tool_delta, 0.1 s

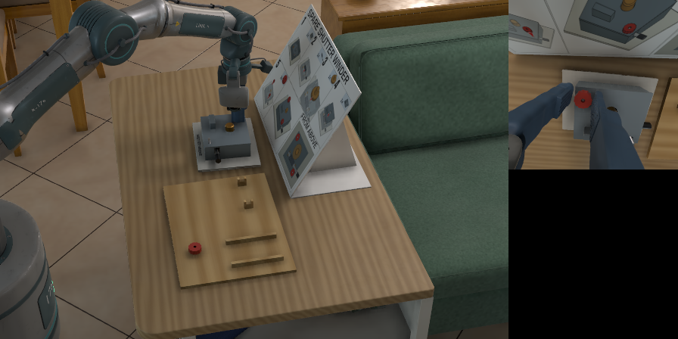R -58 1175 1727, 0 100 0, -7 0 -100, 34. Base. Camera 1239, -1 61 79, 100 2 0

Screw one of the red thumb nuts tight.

R500500500500500500466
